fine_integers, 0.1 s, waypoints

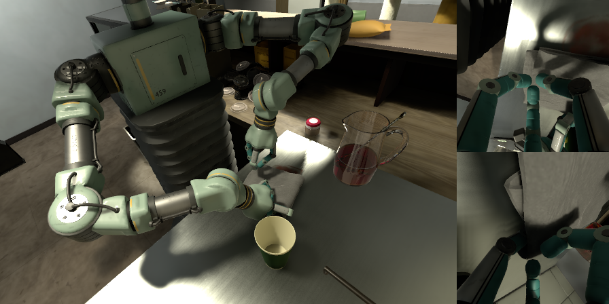R 497 51 927, 12 60 -79, 13 78 61, 11, tips 0 2 145, 16 10 108, -17 10 108. L 355 99 969, -6 -24 -97, 49 84 -24, 7, tips 0 13 145, 9 -5 143, -10 -5 143. Camera 769 -218 1519, -65 35 -68, 59 79 -15
49691,5088,92679,2489,28969,9812,1107,0,243,14546,1615,983,10834,-1664,973,10831,35500,9937,96873,8068,30104,-3887,693,0,1299,14455,928,-514,14326,-960,-495,14319

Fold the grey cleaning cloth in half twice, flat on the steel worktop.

49687,5008,91981,2507,29022,9764,1989,0,-1599,15330,1573,915,10813,-1700,959,10807,35720,3536,96873,3617,30560,-1178,1911,0,1826,14578,1518,-861,14622,-1540,-885,14610
